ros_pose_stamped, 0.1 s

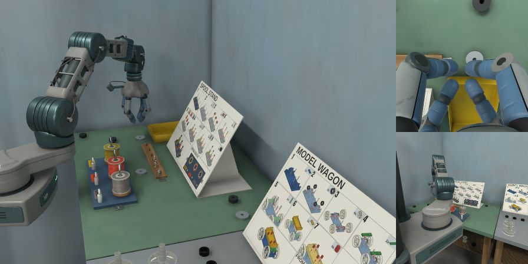R 387 540 909, 0 -1 -100, 49 87 -1, 21, tips 0 -21 156, 19 0 156, 0 19 156, -20 0 155. Base. Camera 579 -1131 1544, 3 92 -39, 100 -4 0
pose: {position: {x: 0.3874, y: 0.5397, z: 0.9087}, orientation: {x: -0.255, y: -0.967, z: 0.008, w: 0.000}}
gripper: {position: 0.0212}
thumb: {thumb_x: 0.0000, thumb_y: -0.0212, thumb_z: 0.1559}
index: {index_x: 0.0192, index_y: 0.0000, index_z: 0.1556}
middle: {middle_x: 0.0000, middle_y: 0.0191, middle_z: 0.1557}
ring: {ring_x: -0.0202, ring_y: 0.0000, ring_z: 0.1554}
base: {forward: 0.0000, left: 0.0000, turn_left: 0.000}

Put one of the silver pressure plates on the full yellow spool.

pose: {position: {x: 0.3974, y: 0.5685, z: 0.8845}, orientation: {x: -0.255, y: -0.967, z: 0.000, w: -0.003}}
gripper: {position: 0.0274}
thumb: {thumb_x: 0.0000, thumb_y: -0.0232, thumb_z: 0.1579}
index: {index_x: 0.0236, index_y: 0.0000, index_z: 0.1568}
middle: {middle_x: 0.0000, middle_y: 0.0229, middle_z: 0.1570}
ring: {ring_x: -0.0232, ring_y: 0.0000, ring_z: 0.1574}
